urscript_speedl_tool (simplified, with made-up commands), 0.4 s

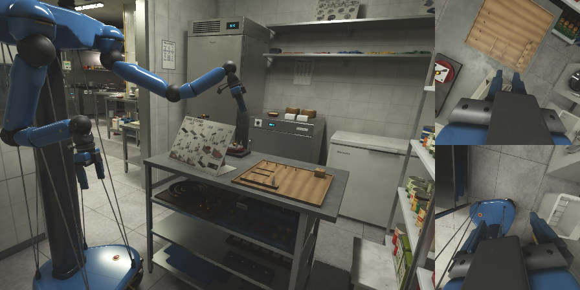R -471 420 911, 15 99 -3, -15 -1 -99, 94. L 145 157 1318, 39 92 -8, -23 1 -97, 24. Base. Camera 1383, 1 26 96, 100 -5 0

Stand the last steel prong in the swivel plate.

right: speedl(in_tool([0.000, 0.000, 0.000, 0.00, 0.00, 0.00]), a=5)
right: rq_move(0)
left: speedl(in_tool([0.000, 0.000, 0.000, 0.00, 0.00, 0.00]), a=5)
left: rq_move(191)
set_base([0.169, -0.072, 0.125])
